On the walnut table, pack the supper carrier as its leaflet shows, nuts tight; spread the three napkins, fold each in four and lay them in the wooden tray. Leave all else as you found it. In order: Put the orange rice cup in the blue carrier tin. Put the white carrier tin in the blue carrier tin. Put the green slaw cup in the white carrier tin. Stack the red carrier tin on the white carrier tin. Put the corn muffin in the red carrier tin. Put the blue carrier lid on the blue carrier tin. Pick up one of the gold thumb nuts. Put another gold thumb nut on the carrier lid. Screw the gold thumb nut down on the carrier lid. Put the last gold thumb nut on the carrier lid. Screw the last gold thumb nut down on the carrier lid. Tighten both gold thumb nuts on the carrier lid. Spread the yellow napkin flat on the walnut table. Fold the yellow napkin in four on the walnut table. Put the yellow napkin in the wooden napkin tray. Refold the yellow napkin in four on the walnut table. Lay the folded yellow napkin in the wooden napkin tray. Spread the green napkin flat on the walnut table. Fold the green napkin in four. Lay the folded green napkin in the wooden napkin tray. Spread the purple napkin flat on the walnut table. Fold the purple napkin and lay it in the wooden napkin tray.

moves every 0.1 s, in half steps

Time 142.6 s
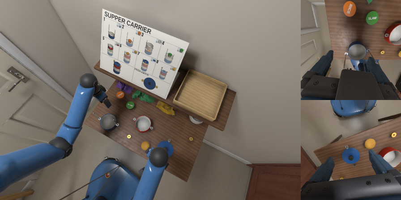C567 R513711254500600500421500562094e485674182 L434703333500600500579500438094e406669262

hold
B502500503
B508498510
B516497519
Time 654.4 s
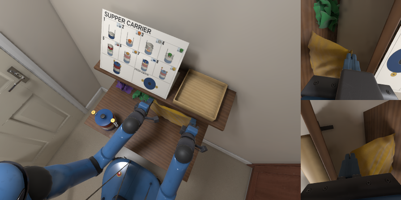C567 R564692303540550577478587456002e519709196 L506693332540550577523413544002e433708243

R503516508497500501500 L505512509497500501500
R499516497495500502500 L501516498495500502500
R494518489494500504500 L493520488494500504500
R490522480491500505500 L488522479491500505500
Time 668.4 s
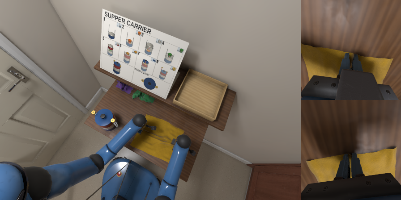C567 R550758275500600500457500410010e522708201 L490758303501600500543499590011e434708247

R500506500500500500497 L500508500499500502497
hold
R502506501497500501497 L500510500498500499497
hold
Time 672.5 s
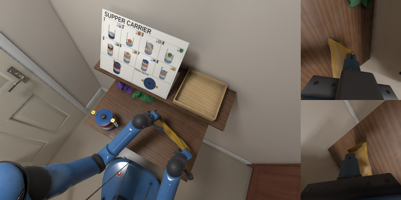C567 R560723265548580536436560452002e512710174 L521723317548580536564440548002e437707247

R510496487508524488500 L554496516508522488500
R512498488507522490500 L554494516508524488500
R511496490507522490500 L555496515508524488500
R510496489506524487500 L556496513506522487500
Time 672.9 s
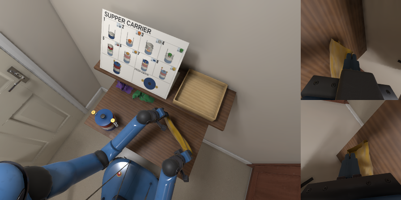C567 R563722262561574530434568467002e512710172 L533722320561573530566432533002e441705251

R509496491506522487500 L554496512504522486500
R508496493505520489500 L548496511505520489500
R507498494502516492500 L540496510504516491500
R504498497501512494500 L526496506503512495500
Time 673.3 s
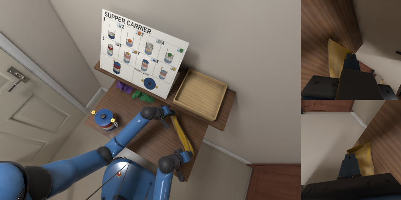C567 R564721261570568523436573478002e513710173 L543722322570568524564427522002e445703256

R503498499502508496500 L516498503502508496500
R501498498
hold
hold
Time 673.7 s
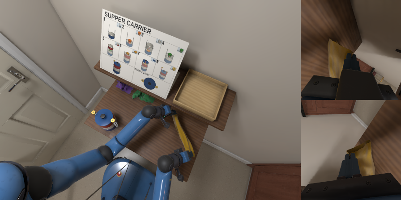C567 R564721261571567522436574480002e513710173 L544722323571567522564426520002e446702257

hold
hold
hold
L500498500
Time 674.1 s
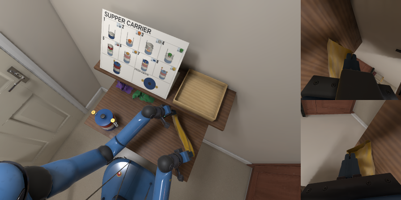C567 R564721260571567522436574480002e513710173 L544722323571567522564426520002e446702257

hold
hold
hold
hold
hold
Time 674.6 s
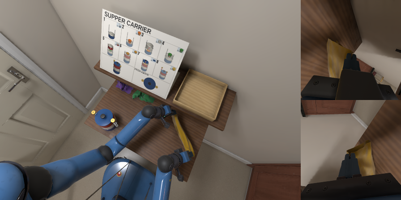C567 R564721260571567522436574480002e513710173 L544721322571567522564426520002e446702257

R500502500 L498502499
R498506499 L498506499
R496510498 L496510498
R495516497 L495516497
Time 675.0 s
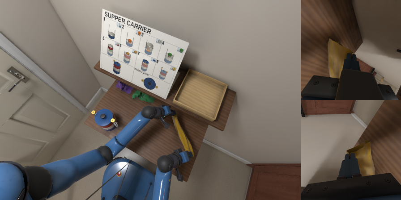C567 R564723260571567522436574480002e513710173 L544723322571567522564426520002e446702256

R493520497 L492520498
R491522496 L490522498
R486524496 L486524496
R483526494 L483526494
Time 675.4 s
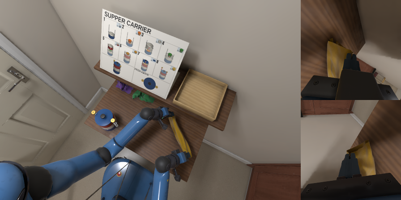C567 R562728260571567522436574480002e513710170 L542728322571567522564426520002e443703255

R477528492 L477528492
R474528490499500502500 L473528492
R469528490 L471528491499500502500
R469530490 L468528492
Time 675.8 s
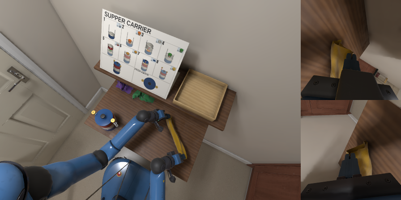C567 R555735258571567522436574479002e514709166 L535735320570568522564426521002e439706251

R469530490499500502500 L468530492
R469530490 L469530490
R469528490499500502500 L469530490499500502500
R468528489 L469528490
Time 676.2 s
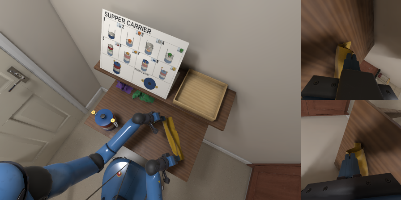C567 R549741255570568522435573479002e516709164 L528741317570568522565427521002e434708247

R468530489499500502500 L469530490
R469530490 L468530489499500502500
R471528491499500502500 L469528490
R471526491500500504500 L471526491501500503500
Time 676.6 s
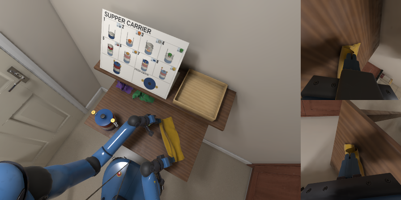C567 R542748253569569521434573479002e518708163 L522748315569569521566428521002e429709243

R474524490 L475522493
R477520492 L477520493499500502500
R479518492499500502500 L478518494
R481516493 L481516493499500502500
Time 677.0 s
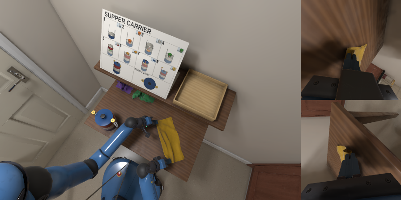C567 R537752252568570522433571479002e520708163 L517752314568570521567429521002e426710240

R483512494 L483514494
R486510496 L486510496
R490508498499500502500 L490506498
R494504499 L494504499
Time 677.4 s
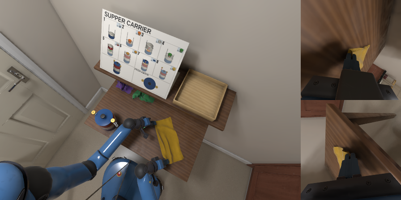C567 R534754251568570521433571479002e521708163 L514754313568570521567429522002e424710238

R498502499
hold
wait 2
R498500499500500500510 L498500499500500500510
R498500499500500500508 L498500499500500500509
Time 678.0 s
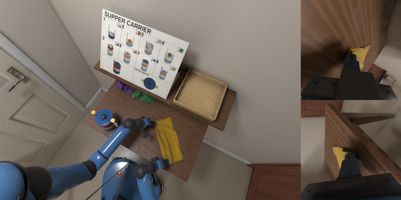C567 R534755251567571521433571478002e521708163 L514755313568570521567429522004e424710238

L500500500
hold
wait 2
R500498500500500500508 L500498500500500500507
hold
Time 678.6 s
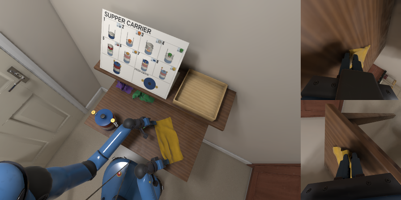C567 R534755251567571521433571478010e521708163 L514755313568570521567429522011e424710238

hold
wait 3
L498500499
R498500499
R495498497 L495498497499500502500
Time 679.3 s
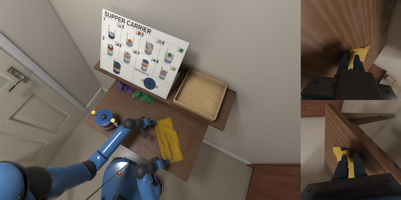C567 R533754251567571521433571478018e521708163 L513755313568570521567429522018e424710238

R488498497499500502500 L488498497
R485496495498500504500 L485498495500500504500
R483496494 L483496494
R483496494498500504500 L483494494499500502500
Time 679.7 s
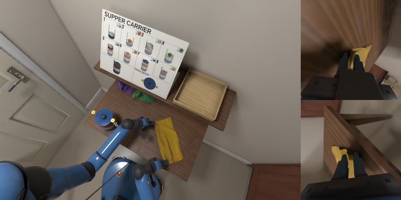C567 R530754250566572521432569478018e522708163 L510754312566572521569431522018e423710236

R481496493 L481496493498500504500
R480494495500500504500 L481494493498500504500
R483492494499500506500 L483492494497500505500
R487488494497500507500 L486488496498500508503
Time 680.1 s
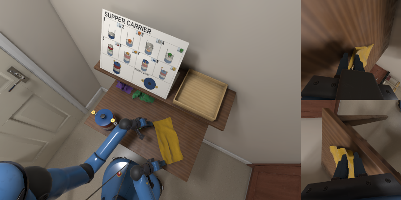C567 R526752248563575520429566477018e523708164 L506752310563575520571434523018e421710235

R490482498496500509500 L490482498498500510500
R492476498498500510503 L492476498496500509504
R494474499497500512500 L494474499497500512500
R495476497497500512505 L496474498497500512500
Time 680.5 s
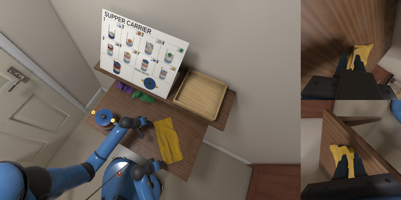C567 R524747248557580518423559475018e522708164 L504747310557580518576440524022e422710236

R496476498498502510500 L496476498497500512500
R496480498497502507500 L496482498498500510500
R497486501497500505500 L496486498497500505500
R498492499498500504500
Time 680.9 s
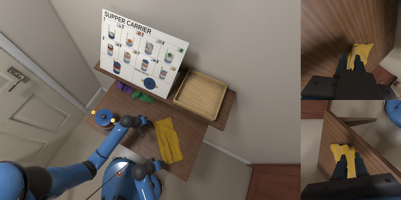C567 R524743247552584516420555475023e521708164 L504744310552583517580445525022e424710238

hold
R500500500
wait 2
R503500504500498500500 L501498498501504503500
R506498507497494501503 L502498496503508504504
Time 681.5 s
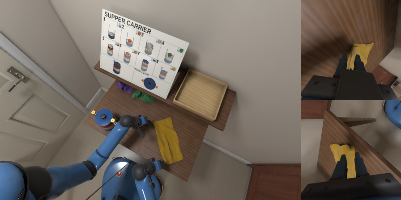C567 R524743247552584516420554474023e521708164 L503744310552584516580445525022e425710239

R510498511494488504500 L503500495502512505500
R514498518491482505505 L504500491503516508507
R519498525489478506500 L507498490506522511500
R524498529486472507503 L508498488509528513500
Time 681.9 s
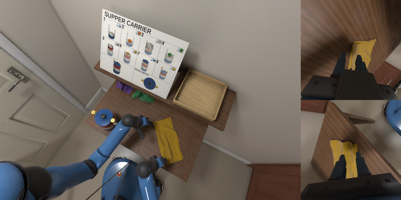C567 R527743252547587517422549461028e518709166 L505743308549586512586450513029e426709240

R526500530486470507500 L507498486508530515500
R526498530486470507503 L507498486508530515505
R526498530484470506500 L509498486508530515500
R526498530484468506503 L507498486508530515503
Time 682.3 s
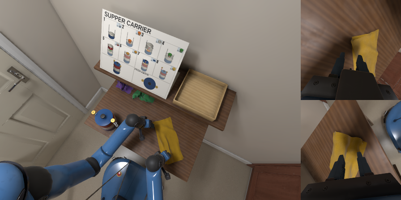C567 R533743258538591516432540438034e515710172 L506743305541591508591460489034e430709243

R526498530485468508500 L506498487508532515500
R526498530485470508503 L506498487508532515503
R526498530484470506500 L507498486508530515500
R526496530484470506500 L507496486508530515503
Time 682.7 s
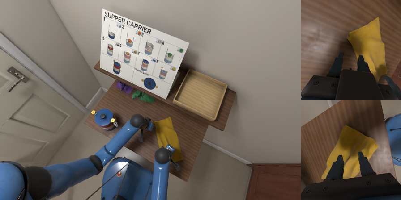C567 R539743265529595513447527420040e514710181 L508743302532595506589472465040e433708245

R527496528486470507500 L506498487508530515500
R527498528486470507505 L509498486508530515500
R522500528488470507500 L509498485507530512500
R519500526489472508500 L510500483506530511505
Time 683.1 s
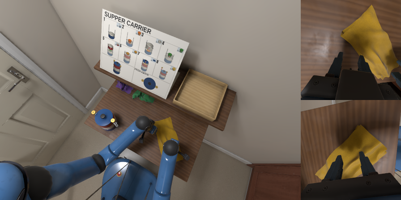C567 R544742271523597509464517408045e517710192 L509742299524597506582483446043e437707246

R515502525489474508500 L513504482504528511500
R512504526492474507505 L516504479503526508500
R510506525494476508500 L517504477503526508500
R507506523496476509500 L519506478501524507504
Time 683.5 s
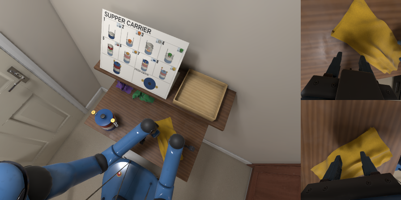C567 R547744277514599505485507401050e519708200 L513743294517599504568492427048e440706247

R507506523497476507500 L520506476501524507500
R507506523497478507504 L520506476501524507503
R507506523496478509500 L520506476501524507500
R507506523496476509503 L520506476501526507500
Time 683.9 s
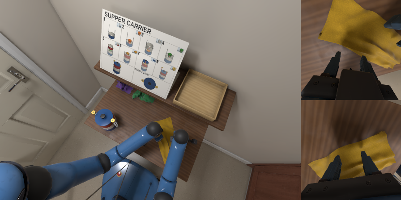C567 R549745282506600504502503400054e522707206 L517745289512599502554496416055e444705247

R507504523496476509500 L520506476499526506500
R507506523497478507500 L518506475499524506504
R506508520497478507500 L516508479501522507500
R505508518497480507500 L516510481501520507500
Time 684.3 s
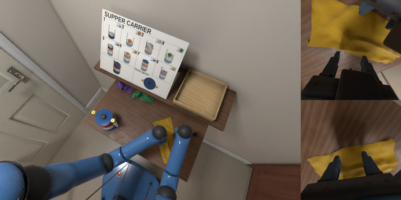C567 R550747287500600501520501402057e525704213 L521747284506600501537499407059e449704247

R505512513497486505500 L513512486500516504500
R505516509498490504503 L509516491501510503500
R502518505499494502500 L505518494500506500500
R501520503 L502520496
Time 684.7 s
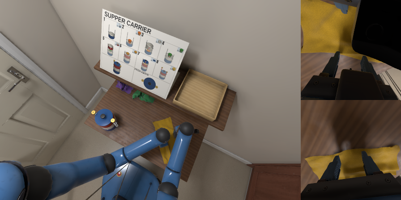C567 R551750289496600499528500404057e527703216 L524750282504600501529500404059e450703246

R500524500 L498522499500500500500
R498524499 L498524499
R498520499 L500520500
R500514500 L500516500
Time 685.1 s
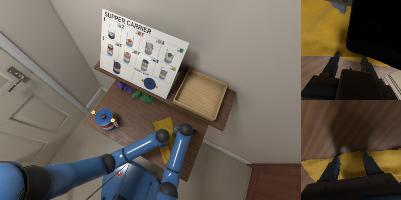C567 R551755290497600499528500404060e526703215 L524755281504600501529500404059e450703246

R500508500 L500510500
R500504500
R500502500 L500502500
hold
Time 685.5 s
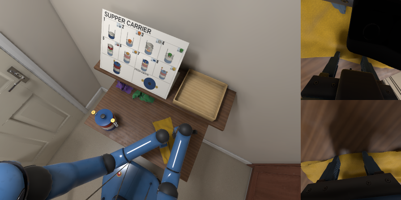C567 R551757290497600499528500404060e526703215 L524757282504600501529500404059e450703246

hold
hold
R500500500 L500500500
R500502500 L500504500
R500504500 L500506500
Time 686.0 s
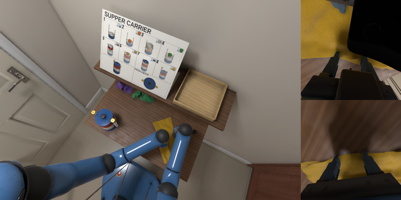C567 R551757290497600499528500404060e526703215 L524758282504600501529500404059e450703246

L500508500
L500508500
R500502500 L498510499
R500504500500500500495 L498508499500500500495
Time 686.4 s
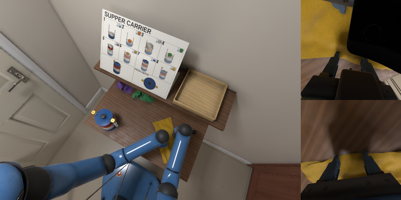C567 R551758289497600499528500404060e526703215 L524758282504600501529500404059e450703246

R500504500
R500504500
R500506500
R500506500498500499495 L500508500499500502504
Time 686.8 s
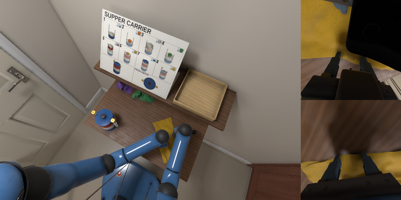C567 R551758290497600499528500404051e526703215 L524758282504600501529500404052e450703246

hold
hold
hold
R500506500499500502495 L500508500498502499495
R500508500
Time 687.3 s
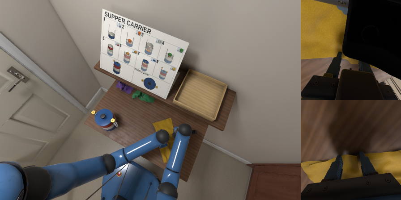C567 R551758290497600499528500404046e526703215 L524758282504600501528500404048e450703246

R501508498498500499497 L498508499500500500496
hold
R501506498
hold
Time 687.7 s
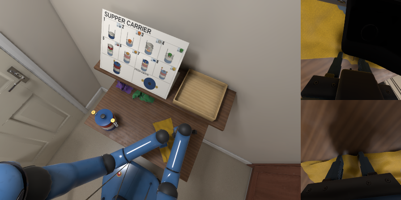C567 R551758290497600499528500404043e526703215 L524758282504600502528500404044e450703246

R501506498499500502495 L501510498497500501495
hold
R501506498498500499497 L498508499500500500497
hold
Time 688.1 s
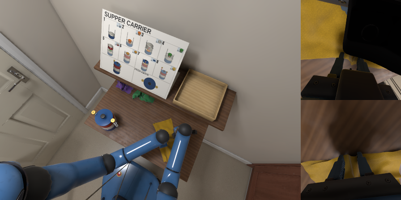C567 R551758290497600499528500404035e526703215 L524758282504600502528500404037e450703246

hold
hold
R501508498499500502495 L498510499497500501495
hold
R501506498498500499497 L498510499499500502496
